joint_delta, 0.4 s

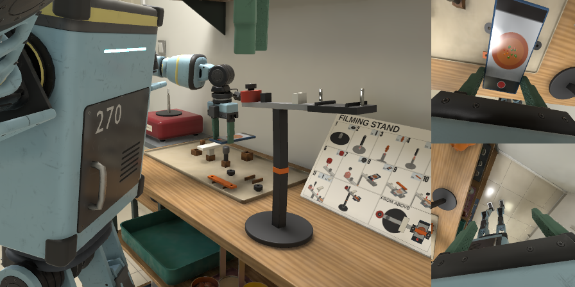R joints 122 44 -74 104 -64 115 -111, 373 -216 495, 0 0 -100, 0 -100 0, 110. L joints 110 121 -110 129 80 -83 58, 182 528 174, 4 -2 -100, 75 -66 4, 71. Torso joints 509. Base. Camera 432 -654 498, -22 94 -27, 97 23 0

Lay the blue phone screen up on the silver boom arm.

R500500500501500500500500 L547355568445585421573490
